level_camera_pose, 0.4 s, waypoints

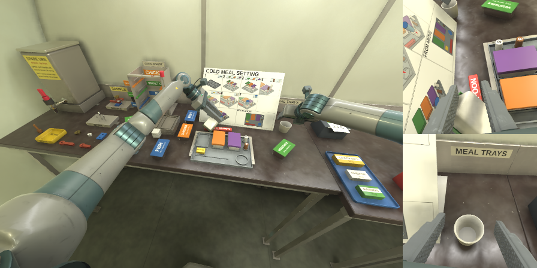R 450 455 619, 23 71 67, 95 0 -32, 83. L 94 453 636, 71 70 -6, -13 5 -99, 39. Base. Camera 540, 0 67 74, 100 0 0
R612614405523571567595500468083 L523613409571570494487505401039 B500500500

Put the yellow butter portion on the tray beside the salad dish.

R613614404523571567595500468083 L524614409571570493487503401039 B500500499
